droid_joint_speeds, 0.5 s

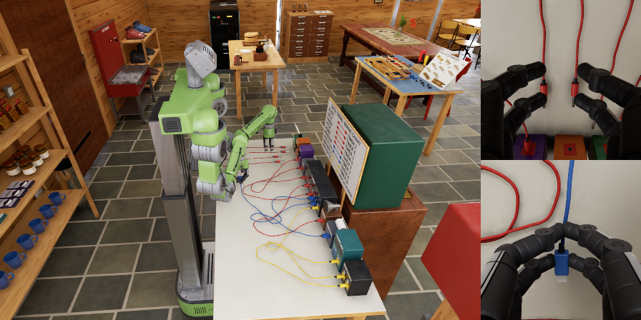R joints -70 -5 31 90 114 155 -5, 209 161 851, 0 -1 -100, -99 -15 0, 0, tips 18 -2 146, 18 7 147, -18 13 145, -18 -12 145. L joints 34 -18 63 71 66 -155 -57, 399 413 902, 0 0 -100, 0 100 0, 30, tips 18 23 147, 18 -23 147, -18 -23 147, -18 23 147. Torso joints 724. Base. Camera 170 -1158 1918, 2 82 -57, 100 -5 -3

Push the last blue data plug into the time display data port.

[-0.19, -0.70, 0.76, 0.02, -0.25, 0.27, 0.22, 1.00, 0.000, 0.000, 0.000, 0.000, 0.000, 0.000, 0.000, 0.000, 0.000, 0.000, 0.000, 0.000, 0.00, 0.01, -0.01, -0.01, 0.00, 0.00, -0.01, 0.76, 0.000, 0.000, 0.000, 0.000, 0.000, 0.000, 0.000, 0.000, 0.000, 0.000, 0.000, 0.000, 0.000, 0.000, 0.000, 0.000]
